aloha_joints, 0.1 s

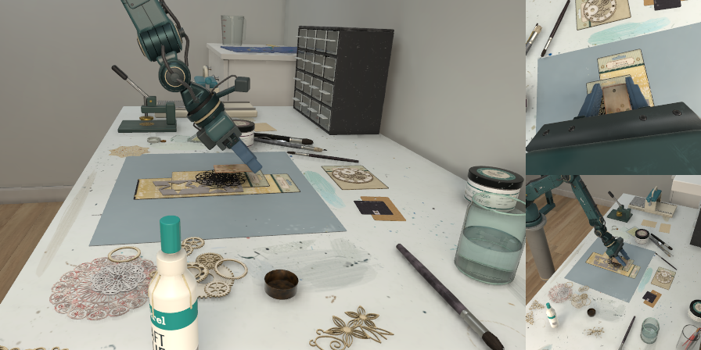R joints -2 54 105 1 -20 1, 597 20 43, 66 1 -75, 2 -100 0, 43. Camera 459 -712 296, 20 91 -35, 98 -20 4
[-0.040, 0.949, 1.831, 0.013, -0.353, 0.019, 0.39]

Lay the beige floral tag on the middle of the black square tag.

[-0.016, 0.957, 1.776, 0.005, -0.311, 0.009, 0.38]
